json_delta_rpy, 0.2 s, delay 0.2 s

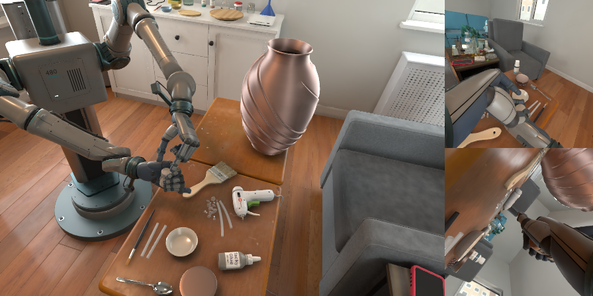R 768 73 105, 99 -17 1, 17 99 0, 0, tips 55 100 78, 21 37 73, 5 36 75, -11 37 75, -28 43 77. L 711 88 180, 12 -71 -70, -99 -17 0, 18, tips 15 -21 122, 15 -73 123, 6 -36 83, -9 -31 76, -18 -31 67. Camera 1169 -124 661, -57 49 -65, 62 78 5

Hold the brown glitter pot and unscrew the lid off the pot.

{"right": {"middle": {"middle_x": 0.0, "middle_y": -0.7, "middle_z": -1.0}, "ring": {"ring_x": 0.0, "ring_y": -1.0, "ring_z": -1.2}}, "left": {"middle": {"middle_x": -0.1, "middle_y": -0.9, "middle_z": 1.5}}}
